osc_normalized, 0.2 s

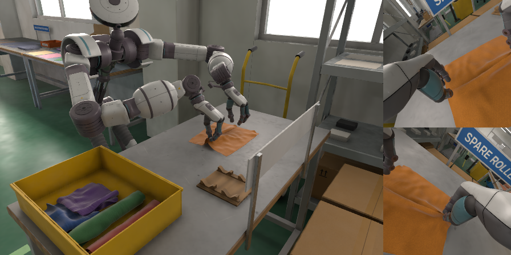R 797 -15 897, 0 -1 -100, 100 5 0, 0, tips 20 48 153, 27 65 155, 6 62 154. L 783 215 898, 0 0 -100, -100 -6 0, 23, tips 21 -37 154, 31 -82 155, 6 -79 155. Base. Camera 1429 -954 1465, -57 71 -42, 78 63 1

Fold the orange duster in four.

[0.000, 0.000, 0.000, 0.000, 0.000, 0.000, 1.00, 0.000, 0.000, 0.000, 0.000, 0.000, 0.000, 0.000, 0.000, 0.000, -0.004, -0.011, -0.006, 0.000, 0.000, 0.000, 0.16, -0.002, 0.030, -0.002, -0.002, -0.017, -0.004, 0.000, -0.037, -0.006, 0.000, 0.000, 0.000]
